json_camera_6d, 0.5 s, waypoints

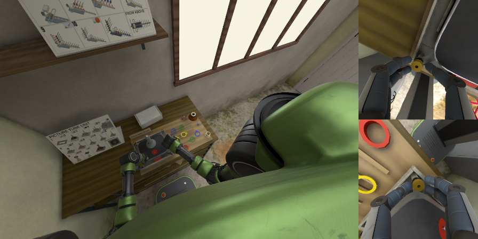R -60 245 952, -4 70 71, -20 69 -69, 27, tips 0 -23 145, 12 21 147, -12 21 147. L -280 340 893, -17 65 74, 71 -44 54, 27, tips 0 23 146, 12 -22 147, -12 -21 147. Base. Camera 1820, 0 -52 -85
{"right": {"position": [-0.060, 0.245, 0.952], "rotation": [0.978, 0.175, -0.112, -0.203, 0.692, -0.693], "gripper": 0.027, "thumb": [0.000, -0.023, 0.145], "index": [0.012, 0.021, 0.147], "middle": [-0.012, 0.021, 0.147]}, "left": {"position": [-0.280, 0.340, 0.893], "rotation": [-0.680, -0.622, 0.387, 0.713, -0.441, 0.545], "gripper": 0.027, "thumb": [0.000, 0.023, 0.146], "index": [0.012, -0.022, 0.147], "middle": [-0.012, -0.021, 0.147]}, "base": [0.000, 0.000, 0.000]}

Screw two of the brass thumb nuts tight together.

{"right": {"position": [-0.060, 0.243, 0.953], "rotation": [0.858, -0.441, 0.263, 0.499, 0.600, -0.625], "gripper": 0.026, "thumb": [0.000, -0.023, 0.146], "index": [0.012, 0.021, 0.147], "middle": [-0.012, 0.021, 0.147]}, "left": {"position": [-0.279, 0.339, 0.893], "rotation": [-0.997, -0.062, 0.039, 0.072, -0.714, 0.696], "gripper": 0.027, "thumb": [0.000, 0.022, 0.145], "index": [0.012, -0.021, 0.147], "middle": [-0.012, -0.021, 0.147]}, "base": [0.000, 0.000, 0.000]}
